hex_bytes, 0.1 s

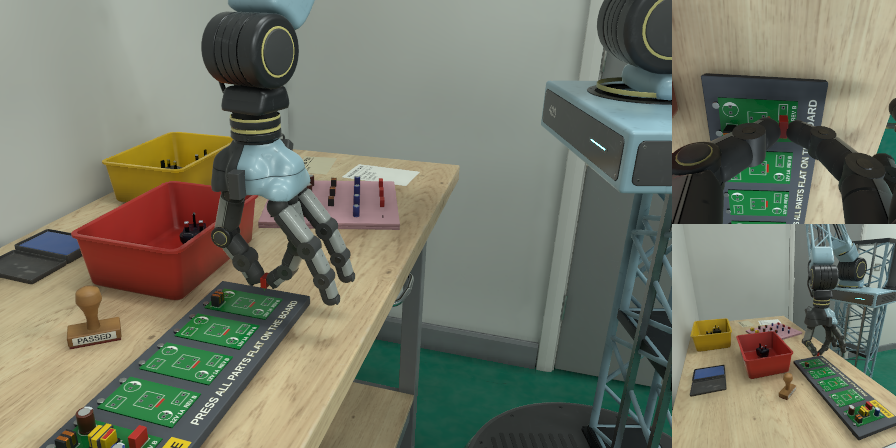R -92 365 715, 1 100 0, 95 -1 -32, 4, tips 0 -16 175, 30 100 173, 0 12 178, -30 100 173. Camera 431, 0 39 92, 100 0 0

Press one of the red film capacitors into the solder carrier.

7FC80783C800800800FFF800800800800800800800800800800800800
